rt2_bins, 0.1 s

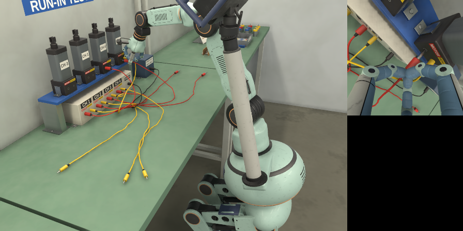R 600 -147 161, 48 -10 -87, 28 -93 25, 0, tips 0 -6 134, 8 4 128, -4 8 134. Base. Camera -189 1077 631, 36 -80 -48, -92 -40 -3

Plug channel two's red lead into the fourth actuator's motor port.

0 129 128 128 128 128 128 255 128 128 128 128 128 128 128 128 128 128 128 128
